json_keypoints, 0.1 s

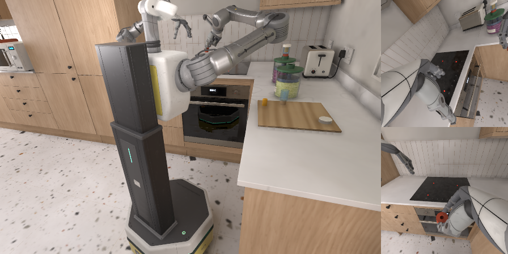R 571 73 1145, -10 56 -82, 98 17 0, 15, tips 15 28 133, 16 70 135, 7 48 68, -11 46 60. L 623 320 1204, 0 0 -100, -94 34 0, 104, tips 9 10 133, 25 -112 135, 6 -113 135, -11 -113 131. Base. Camera -571 -711 1311, 67 57 -47, 62 -78 -6
{"right": {"points": [582.8, 5.7, 1243.1, 553.7, 70.3, 1144.6, 588.5, 76.4, 1144.7], "thumb": [14.9, 27.8, 133.5], "index": [16.3, 70.2, 135.1], "middle": [6.9, 48.4, 67.7], "ring": [-10.7, 46.2, 60.3]}, "left": {"points": [623.2, 320.7, 1324.1, 564.9, 341.2, 1204.1, 681.2, 299.1, 1204.1], "thumb": [8.8, 10.0, 133.1], "index": [24.9, -112.5, 134.8], "middle": [6.5, -112.6, 135.3], "ring": [-11.3, -113.3, 131.3]}, "base": [0.0, 0.0, 0.000]}

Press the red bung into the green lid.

{"right": {"points": [582.9, 5.1, 1243.2, 561.2, 71.0, 1144.7, 581.2, 74.5, 1144.8], "thumb": [11.8, 44.6, 128.7], "index": [18.8, 54.0, 130.1], "ring": [-11.5, 45.9, 60.4]}, "left": {"points": [623.2, 319.8, 1324.3, 564.9, 340.5, 1204.2, 681.3, 298.4, 1204.3]}, "base": [26.0, 4.0, -0.129]}
